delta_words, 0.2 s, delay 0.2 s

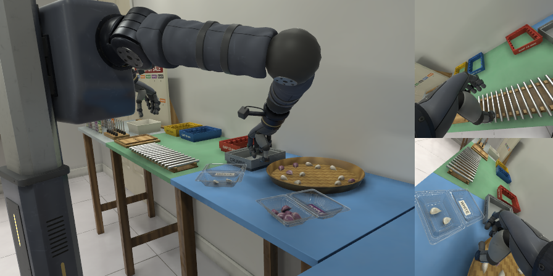R 142 293 954, 0 100 0, -32 0 95, 19, tips 17 23 107, 17 70 108, 6 43 74, -10 41 65, -21 39 59. L -245 167 1283, 0 100 0, -65 0 -76, 60, tips 15 -10 124, 21 -84 125, 4 -84 125, -12 -85 122, -27 -87 109. Camera 352, -1 22 98, 100 5 0

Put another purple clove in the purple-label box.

R right 54 down 1 away 7 cw 18t500500500i500500500m500500500r500500500l501500500 L right 0t500500500i500500500m500500500r500500500
